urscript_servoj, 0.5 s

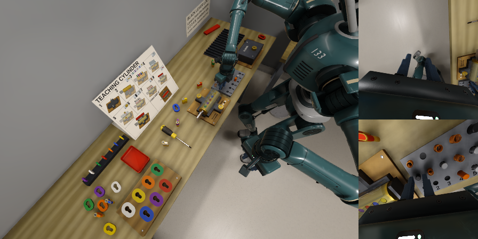R joints 109 18 -129 107 -80 54 126, 399 -72 42, 0 0 -100, -71 -70 0, 21. L joints 107 87 -91 114 -83 104 -122, 351 421 215, 0 0 -100, 50 -86 0, 36. Torso joints 385. Base. Camera 556 572 823, 9 -46 -88, -100 -7 -7
servoj([1.8969, 0.3081, -2.2534, 1.8734, -1.4023, 0.9449, 2.1962]) # right
rq_move(205) # right
servoj([1.8600, 1.5184, -1.5897, 1.9853, -1.4469, 1.8146, -2.1316]) # left
rq_move(171) # left
set_torso([0.385])
set_base([0.000, 0.000, 0.0000])

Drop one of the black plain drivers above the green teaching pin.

servoj([1.8409, 0.3285, -2.2173, 1.8621, -1.4581, 0.9766, 2.2097]) # right
servoj([1.8609, 1.5180, -1.5890, 1.9847, -1.4461, 1.8160, -2.1318]) # left
set_base([0.000, 0.000, -0.0001])
